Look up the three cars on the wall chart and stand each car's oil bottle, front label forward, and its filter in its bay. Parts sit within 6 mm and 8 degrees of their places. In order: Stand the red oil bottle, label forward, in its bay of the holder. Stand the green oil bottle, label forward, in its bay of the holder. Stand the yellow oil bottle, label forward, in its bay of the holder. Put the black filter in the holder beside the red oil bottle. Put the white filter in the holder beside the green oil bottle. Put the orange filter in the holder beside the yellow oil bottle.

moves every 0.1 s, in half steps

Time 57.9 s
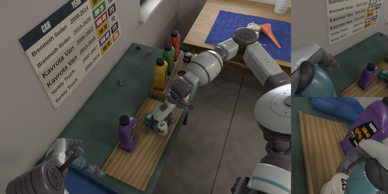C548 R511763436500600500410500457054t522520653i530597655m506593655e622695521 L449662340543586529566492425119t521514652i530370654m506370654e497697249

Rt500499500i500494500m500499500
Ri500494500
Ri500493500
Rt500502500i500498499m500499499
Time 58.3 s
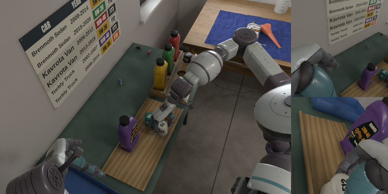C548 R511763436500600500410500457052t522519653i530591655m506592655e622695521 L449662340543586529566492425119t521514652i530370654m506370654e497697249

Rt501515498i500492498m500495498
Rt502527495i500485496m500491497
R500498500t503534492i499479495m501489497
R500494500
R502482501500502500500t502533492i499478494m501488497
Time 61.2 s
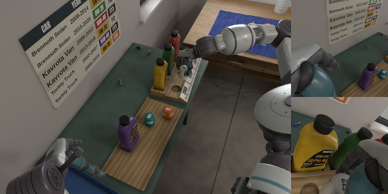C548 R546734516499600499449500586048t522522653i530590654m506590654e673687523 L449662340543586529566492425119t521514652i530370654m506370654e497697250

R520518580501538498500e500502500
R515526579501538498500e490498500
R508530579503538500500
R499540575503536500500
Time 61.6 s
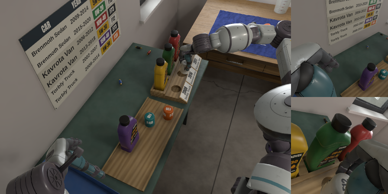C548 R549738533499600500475500597048t522522653i530590654m506590654e672688523 L449662340543586529566492425119t521514652i530370654m506370654e497697250

R492546568501534498500
R489550554501526498500
R489548536503518500500
R495538518503512500500
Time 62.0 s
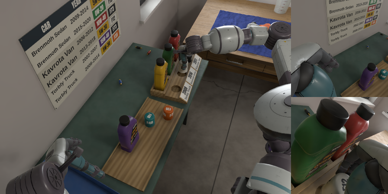C548 R548748544499600500495500600048t522522653i530590654m506590654e666690524 L449662340543586528566492425119t521514652i530370654m506370654e497697250

R497524508
R497512500500502500500
hold
hold
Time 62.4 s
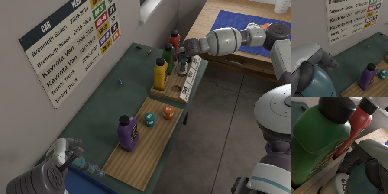C548 R547752545500600500498500600048t522522653i530590654m506590654e664691525 L449662340543586529566492425119t521514652i530370654m506370654e497697250

hold
R501504498502500501500
R501510498
R501514498503500500500
R498512499
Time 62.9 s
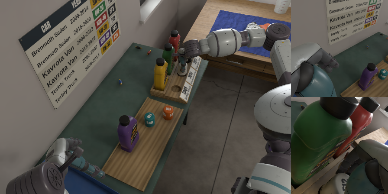C548 R547754545499600501498499600048t522522653i530590654m506590654e664692525 L449662340543586529566492425119t521514652i530370654m506370654e497697250

R498514499
R500518500
R501522498e500500500
R501522498
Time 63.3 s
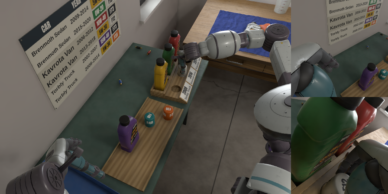C548 R547758545499600502497498600048t522522653i530590654m506590654e664693525 L449662340543586529566492425119t521514652i530370654m506370654e497697250

R500518500
R500516500
hold
R500502500
